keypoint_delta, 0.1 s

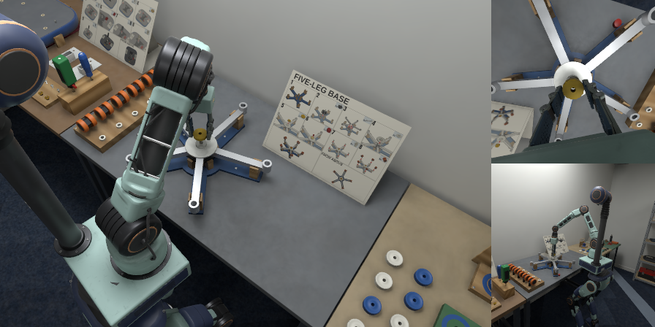R -113 938 815, -1 100 1, -99 -1 15, 46. Base. Camera 1091, 3 80 59, 100 -4 0

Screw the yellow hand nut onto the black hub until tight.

R500506500492500501510500499 B500500500
